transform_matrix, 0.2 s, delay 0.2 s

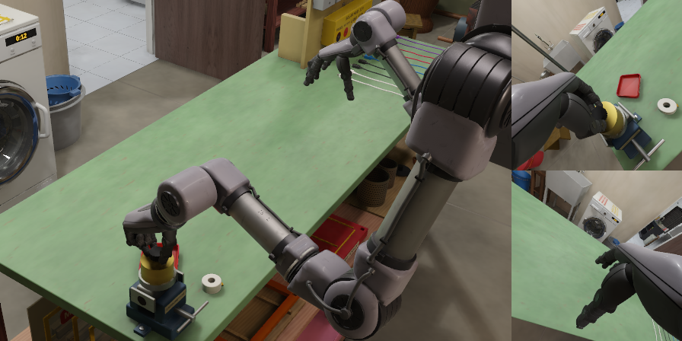R 530 -276 287, 0 0 -100, 100 0 0, 96, tips 15 -12 123, 26 105 124, 5 106 125, -16 106 122, -40 102 103. L 499 326 168, 0 0 -100, -99 13 0, 21, tips 14 -28 124, 22 -64 125, 5 -63 125, -12 -41 58, -27 -38 54. Base. Camera -201 990 987, 50 -67 -55, -78 -62 6
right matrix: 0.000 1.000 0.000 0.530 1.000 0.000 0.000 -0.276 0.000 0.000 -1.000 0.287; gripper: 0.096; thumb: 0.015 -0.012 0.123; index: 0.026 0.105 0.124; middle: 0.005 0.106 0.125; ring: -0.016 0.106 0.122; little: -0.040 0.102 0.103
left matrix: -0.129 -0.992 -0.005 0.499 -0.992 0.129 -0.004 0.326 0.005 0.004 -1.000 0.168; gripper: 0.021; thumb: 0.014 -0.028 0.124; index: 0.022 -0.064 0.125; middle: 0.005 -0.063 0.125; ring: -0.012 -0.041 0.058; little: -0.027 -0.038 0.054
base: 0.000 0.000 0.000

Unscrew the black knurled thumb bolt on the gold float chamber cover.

left matrix: 0.677 -0.736 -0.001 0.500 -0.736 -0.677 -0.002 0.326 0.001 0.002 -1.000 0.168; gripper: 0.006; thumb: 0.018 -0.048 0.118; index: 0.021 -0.053 0.122; middle: 0.005 -0.053 0.121; ring: -0.012 -0.042 0.056; little: -0.027 -0.039 0.052
